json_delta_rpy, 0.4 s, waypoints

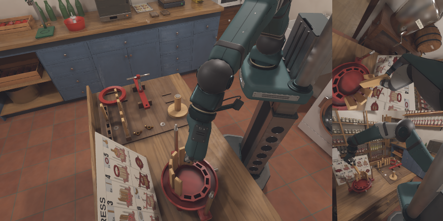R 343 593 305, 23 -21 -95, 2 98 -21, 2, tips 16 33 124, 16 56 126, 6 44 65. Base. Camera 330 876 774, 18 -68 -71, -98 -21 -5

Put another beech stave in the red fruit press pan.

{"arm": {"position": {"x": -18.3, "y": 63.5, "z": -60.1}, "rotation": {"roll": -0.2, "pitch": 0.0, "yaw": 0.4}, "grip": 0.00, "thumb": {"thumb_x": 0.7, "thumb_y": 8.3, "thumb_z": -2.2}, "index": {"index_x": 1.2, "index_y": -8.7, "index_z": -2.7}, "middle": {"middle_x": 0.0, "middle_y": 0.0, "middle_z": -0.2}}}
